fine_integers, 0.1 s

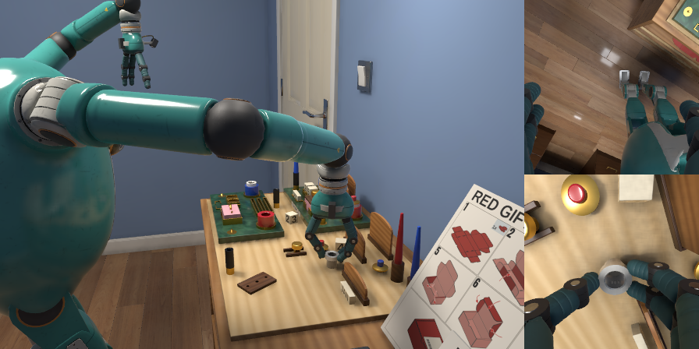R 460 -472 48, 0 1 -100, 66 -75 -1, 24, tips 0 -19 146, 12 22 147, -12 21 147. L 358 254 383, 0 -1 -100, 0 -100 1, 126, tips 0 75 145, 12 -74 147, -12 -74 147. Base. Camera -181 -1047 507, 59 75 -31, 78 -62 -3
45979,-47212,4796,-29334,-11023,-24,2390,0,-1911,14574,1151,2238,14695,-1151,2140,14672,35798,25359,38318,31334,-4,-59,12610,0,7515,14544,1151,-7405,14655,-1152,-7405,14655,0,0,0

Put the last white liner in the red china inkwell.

45981,-47215,5143,-29335,-11023,-25,806,0,-991,14263,1151,1408,14456,-1151,1573,14477,35798,25355,38325,31334,-5,-56,12610,0,7515,14544,1151,-7405,14655,-1152,-7405,14655,-9,-7,0
